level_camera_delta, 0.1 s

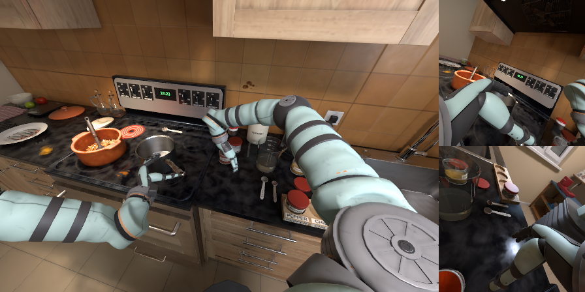R 52 484 502, 4 96 27, 51 21 -84, 81, tips 13 -10 103, 18 90 104, 3 90 105. L -166 371 360, 56 28 78, 76 21 -62, 81, tips 13 11 103, 18 -88 105, 3 -89 105. Base. Camera 578, 1 62 78, 100 -2 0

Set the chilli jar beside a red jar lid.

R498497520501469490500t500500500i500501500m500501500 L502500500499504501500t500500500i500499499m500500500 B500500500
